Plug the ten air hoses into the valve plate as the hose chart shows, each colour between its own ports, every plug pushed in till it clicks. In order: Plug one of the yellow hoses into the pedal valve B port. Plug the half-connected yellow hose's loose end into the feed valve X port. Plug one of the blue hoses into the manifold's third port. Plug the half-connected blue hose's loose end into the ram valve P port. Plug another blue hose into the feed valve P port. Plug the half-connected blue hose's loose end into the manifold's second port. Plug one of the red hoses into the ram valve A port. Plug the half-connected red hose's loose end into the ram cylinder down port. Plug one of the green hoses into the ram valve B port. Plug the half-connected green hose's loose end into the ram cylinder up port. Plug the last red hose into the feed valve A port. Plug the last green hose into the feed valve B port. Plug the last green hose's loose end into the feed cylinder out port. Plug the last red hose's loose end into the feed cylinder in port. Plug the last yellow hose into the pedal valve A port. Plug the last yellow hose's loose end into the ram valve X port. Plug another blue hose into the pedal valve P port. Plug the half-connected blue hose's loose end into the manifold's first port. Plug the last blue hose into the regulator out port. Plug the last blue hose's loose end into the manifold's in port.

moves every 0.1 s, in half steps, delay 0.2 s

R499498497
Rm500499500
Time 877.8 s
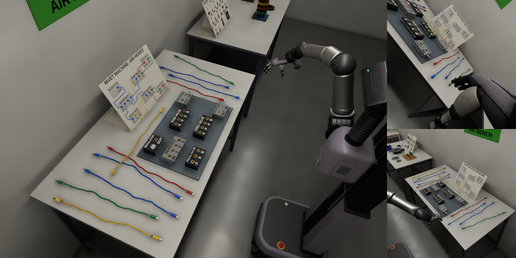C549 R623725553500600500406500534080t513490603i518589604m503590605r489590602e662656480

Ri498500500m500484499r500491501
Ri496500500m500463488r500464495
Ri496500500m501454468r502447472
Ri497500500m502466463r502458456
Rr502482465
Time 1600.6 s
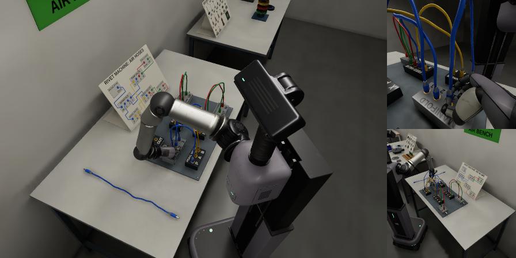C549 R487761448518568571597499476002t515528591i516549592m506537553r492536547e481666424

hold
hold
R500508500i506475477
R500514500498500499500
R501514498
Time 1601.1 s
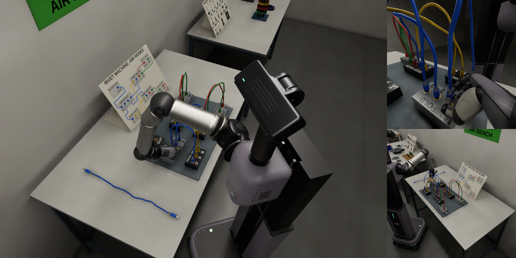C549 R487762448518568571597499476002t515528590i516549592m506537553r492536547e481666425

hold
hold
hold
hold
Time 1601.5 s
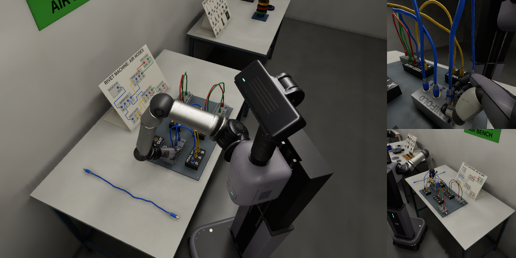C549 R487763448519568571597498476002t515528590i516549592m506537553r492536547e481667425

R500510500500514500500
R497516501500530500500
R497516501500544500500
R497514501500548500500
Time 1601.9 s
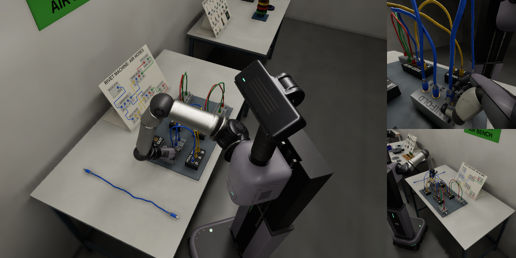C549 R488764448525568569594498467002t516528590i516549592m506537553r492536547e481668426

R497512501500550500500
R499512502500544500500
R499510502500518500500i506475479
R502510501499488502500
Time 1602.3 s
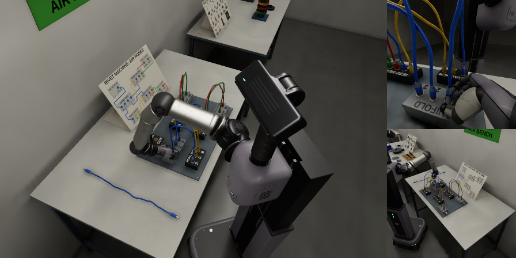C549 R488764448541568561584498446002t517528590i516549592m506537553r492536547e481672432

R503506499500464500500
R503506499500456500500
R502504501500466500500
hold
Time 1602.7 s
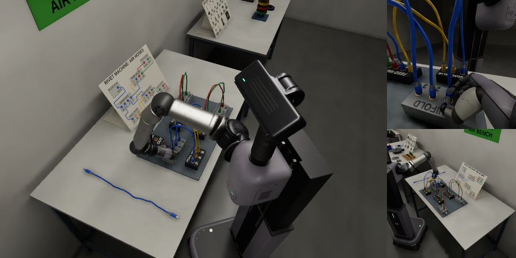C549 R488765448532568566591497458002t517528590i515549592m506537553r492536547e481672430

hold
R500504500
hold
hold
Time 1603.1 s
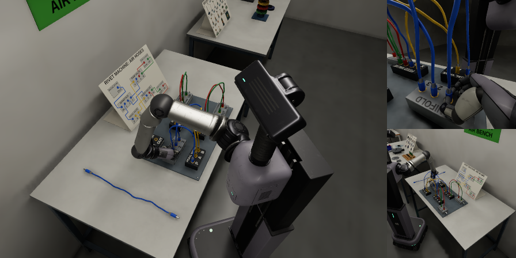C549 R488765448529568568593497463002t517528590i515549592m506537553r492536547e480671428

R500508500500486500500
R502512501499474502500
R502512501499474502500
hold
R499512502
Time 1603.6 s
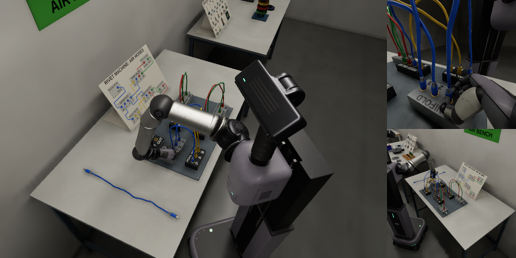C549 R488765448522568570596498472003t518528591i515548591m506537553r492536547e480670425

hold
R499512502500498500500
hold
hold
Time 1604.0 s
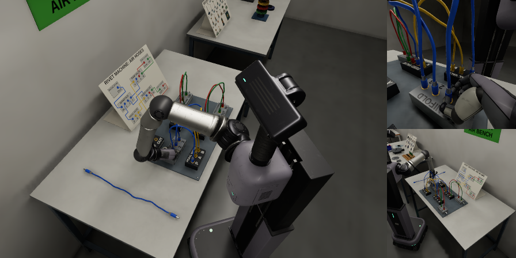C549 R488766448520568571597498475003t518528591i515548591m506537553r492536547e480670425

R500504500t500515492i503486492
R501500498499500502500t499500500i500499500
R501498498t500498500i500501500
R501496494t500497500i500503500
R497492477t500496500i499504500
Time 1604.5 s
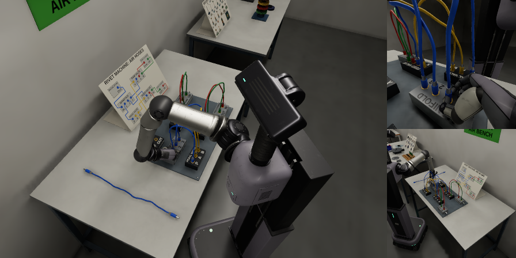C549 R487766448520568570597498475004t518527591i515549591m506537553r492536547e480669425

R493490457499500497500t499493500i499508500m500500502r500499502
R486486436496500486500t497495500i499508500m500500505r500499504
R483486425494500474500r500499504
R480488426493500468500t497500500m500500505r500499505
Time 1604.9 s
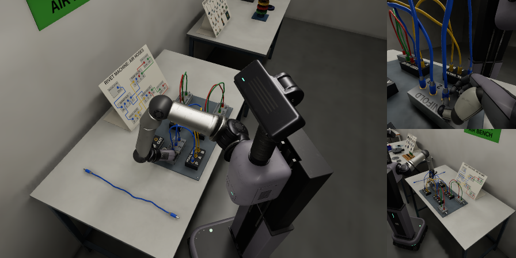C549 R487765444520569570597497475013t518521591i515555591m506537554r492535548e480669422

R484490435492500470500m499500504r500499504
R490492457495502481500m499500504r500499504
R497496477497502489500
hold
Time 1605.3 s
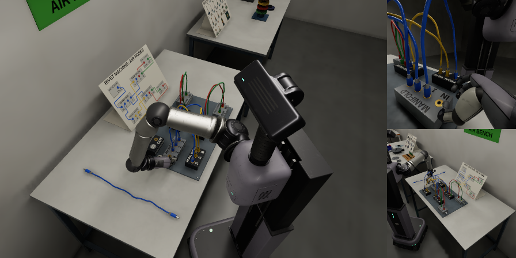C549 R484763432531567567595480475016t515520591i514559591m505537560r492534554e477674417

hold
hold
hold
hold
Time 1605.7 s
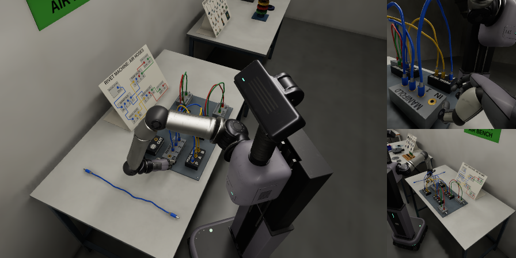C549 R483763431534566567594477475016t514520591i514559591m505537562r492534555e477675417

hold
R502500501
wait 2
R501476498499496502500
R499448497497492505500
R498412496493488508500
R496388495492486509500
R494368494490486510500
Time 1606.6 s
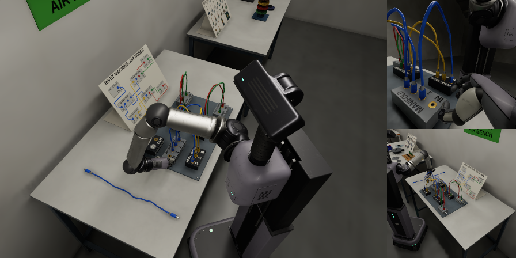C549 R483756431530568567595479479016t514520591i514559591m505537562r492534555e479669418

R494358494491484511500
R494352494490482510500
R494352494491482511500
R492358493491482511500
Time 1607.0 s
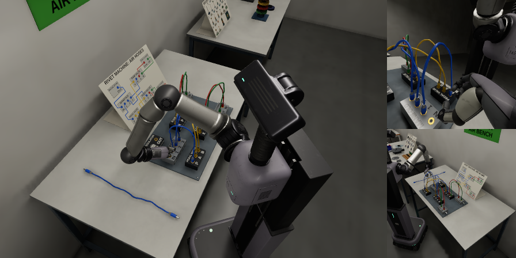C549 R481734430520574564598484489016t514520591i514559591m505537562r492534555e489649421

R492366493492484509500
R494382494493486508500
R496402495494488506500
R498436496
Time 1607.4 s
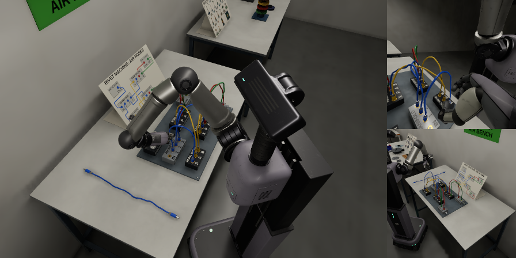C549 R479709429508579561600490500016t514520591i514559591m505537562r492534555e503635425

hold
R499490497500500500500
hold
hold
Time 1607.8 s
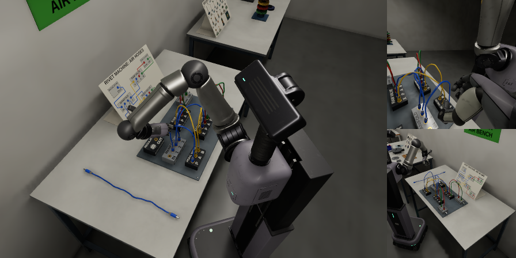C549 R479704429505579560600491502016t514520591i514559591m505537562r492534555e508632426

hold
hold
hold
R500498496
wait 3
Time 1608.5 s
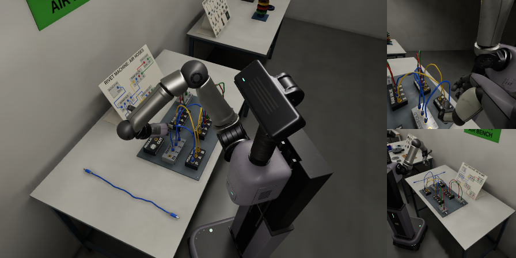C549 R479704429506579560600491502016t514520591i514559591m505537562r492534555e508632426

hold
B500500501
B500496509
B500490524
B500483542
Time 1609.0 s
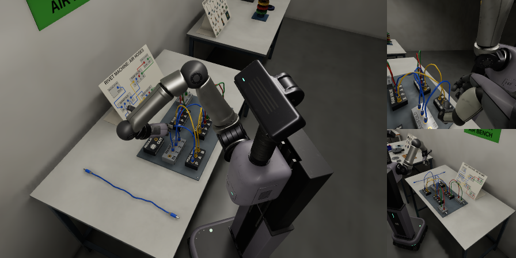C549 R479704428505579560600491502016t514520591i514559591m505537562r492534555e507632426

B501478556
B502474566
B502472569
B501473567
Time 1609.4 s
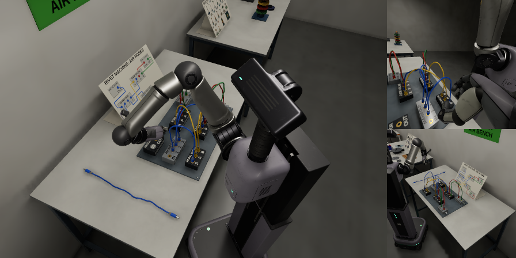C549 R471703423498579561598492515016t514520591i514559591m505537562r492534555e498632423

B501476560
B501482548
B501488532
B500495515
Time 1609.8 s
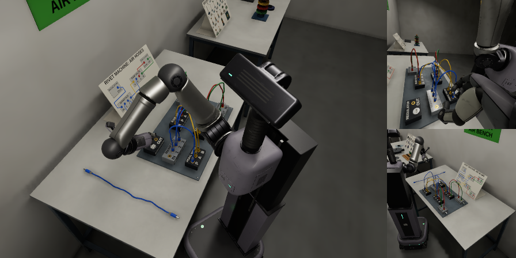C549 R460704413487580559594491533016t514520591i514559591m505537562r492534555e488632419

hold
hold
hold
hold
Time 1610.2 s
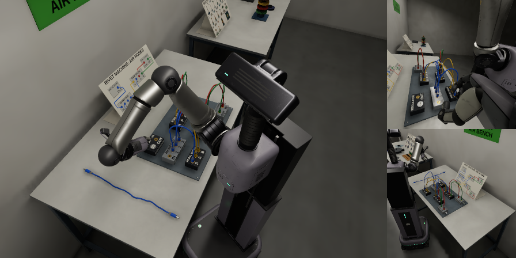C549 R458703410484579559593491537016t514520591i514559591m505537562r492534555e486632418

R500500500
hold
hold
R490506501498508508500
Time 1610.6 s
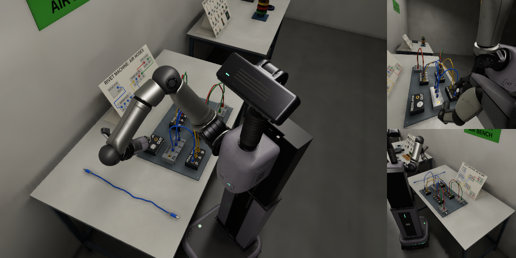C549 R458704410484580559593491537016t514520591i514559591m505537562r492534555e486632418

R476514505494516515500
R457530510489528523500
R445542512486536531500
R437552517483542537500
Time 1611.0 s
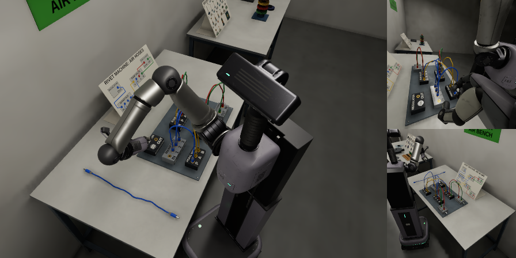C549 R455706411483580558595499530016t514520591i514559591m505537562r492534555e485633419

R434558517483546541500
R433564519483546541500
R433568519483548541500
R435570520483548541500
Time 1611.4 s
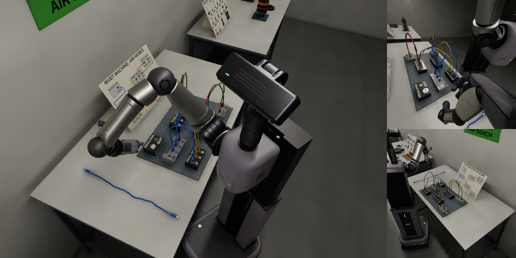C549 R445714413481581555598518507016t514520591i514559591m505537562r492534555e480638421

R436570518481548540500
R439572518481548540500
R439572518481548540500
R440572516480546539500
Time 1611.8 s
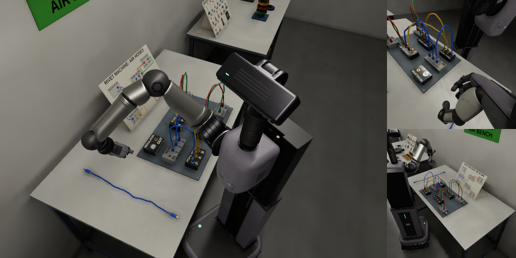C549 R432728417477582553587541474016t514520591i514559591m505537562r492534555e475643425

R438572515479546541500
R438570510477546540500
R439568509474546540500
R440566507474546540500
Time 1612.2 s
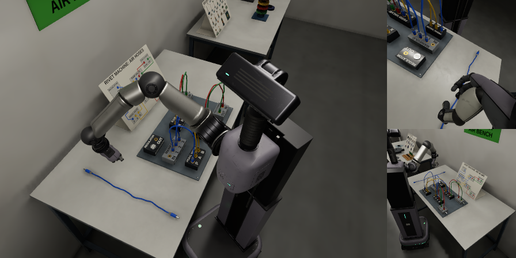C549 R421740420472582550565554447016t514520591i514559591m505537562r492534555e472648430

R439564506471546541500
R440560504470546543500
R440554500468546544500
R441548498466544543500
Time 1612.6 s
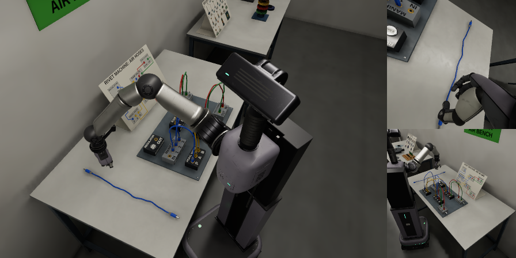C549 R412750421467582546539556427016t514520591i514559591m505537562r492534555e469655435

R440542495465542544500
R441536494462542545500
R442528492461542547500
R445520491458542548500
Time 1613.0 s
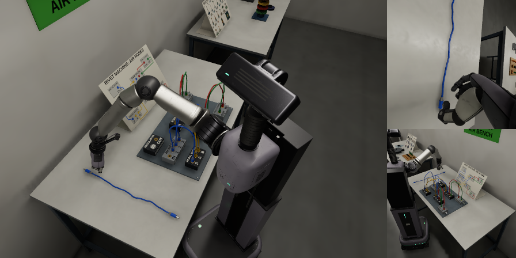C549 R400759420457581539501544410016t514520591i514559591m505537562r492534555e467661440

R449512491459540546500
R457504494463534543500
R466498494468530539500
R475496495475524532500
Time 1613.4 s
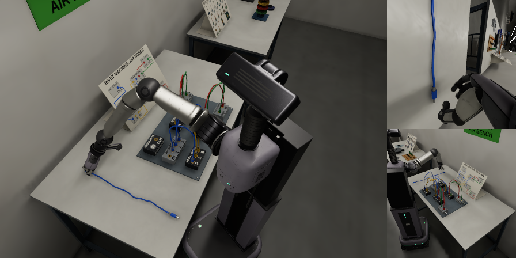C549 R391762419446578533474522406016t514520591i514559591m505537562r492534555e467669447

R483496497479518525500
R489498498486512515500
hold
hold
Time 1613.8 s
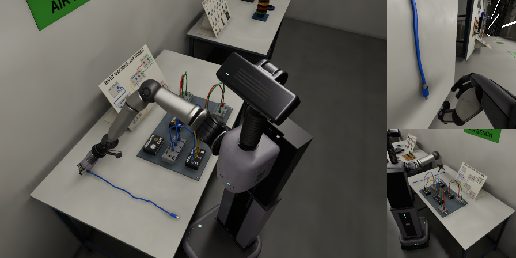C549 R387762419438572530458502409016t514520591i514559591m505537562r492534555e468675451

hold
hold
R502520501
R501542505
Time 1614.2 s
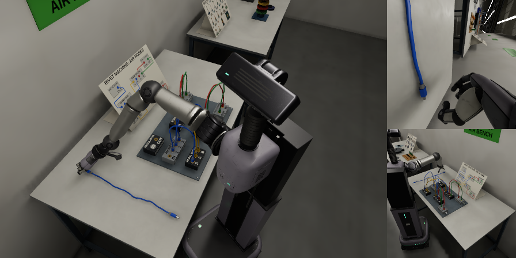C549 R386762419437571530457500410016t514520591i514559591m505537562r492534555e468675452

R502558508501500498500
R503558511
R503552506
R504546505
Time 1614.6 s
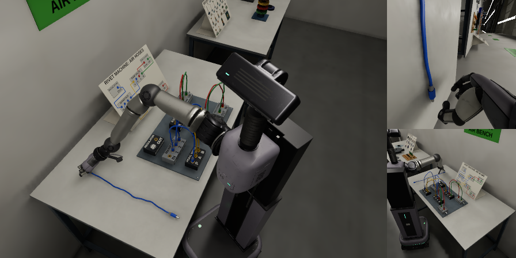C549 R386770420437572530457500410016t514520591i514559591m505537562r492534555e467681452

R503536499
R503528499
R502516497
hold
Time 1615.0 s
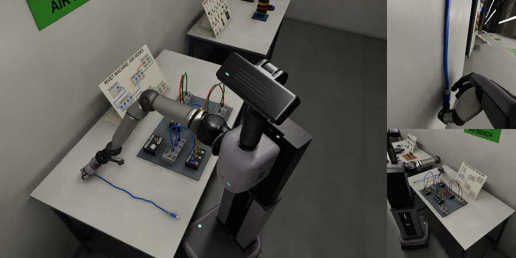C549 R386777421437572530457500410016t514520591i514559591m505537562r492534555e465687450

hold
hold
R503498499t501504500i500496501
R503494499t501505500
Ri500495500
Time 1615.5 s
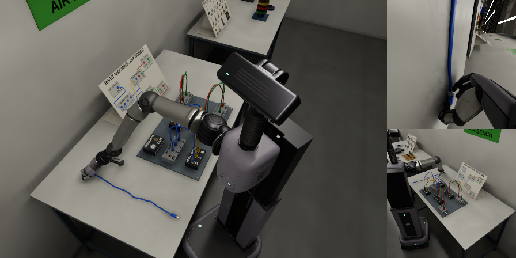C549 R386777420437572530457500410015t513520590i514559591m505537562r492534555e465687450

Ri501494500
Ri501494500
Rt501501500i501495500
Rt500502500i500494500
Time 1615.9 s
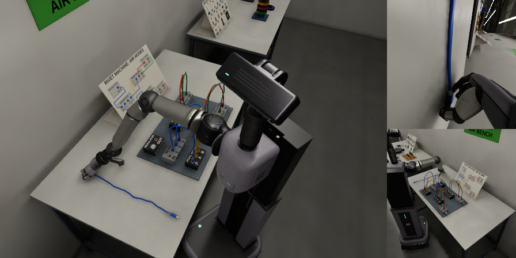C549 R386777421437572530457500410007t514525590i515552592m505537562r492534555e466687450

Rt500503500i500496500
Rt500504498i501495497
Rt502515491i503486489m500500498r500500498
Rt504524484i506478481m500500497
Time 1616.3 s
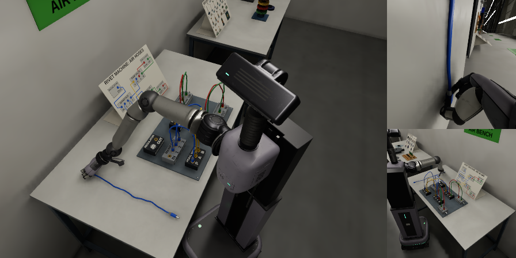C549 R386777420437572530457500410005t514526591i515549593m505537562r492534555e466687450

Rt504525483i505477481r500500497
Rt503523485i504479484m500500497
Rt502520488i504482488r500500498
Rt501516491i503486492m501500497r500500498
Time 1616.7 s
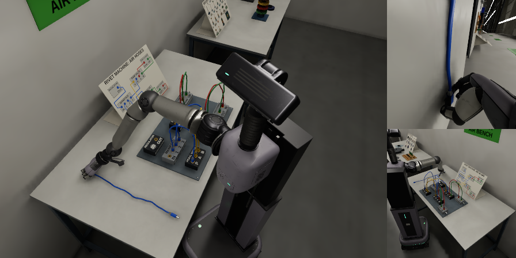C549 R386777421437572530457500410003t515527591i516548591m505537559r492534553e466687450

R501488498t500513492i502487493r500500498
R501470498m500500498r500500498
R502450497506500494500m500500498r500500498
R506438497520502486500
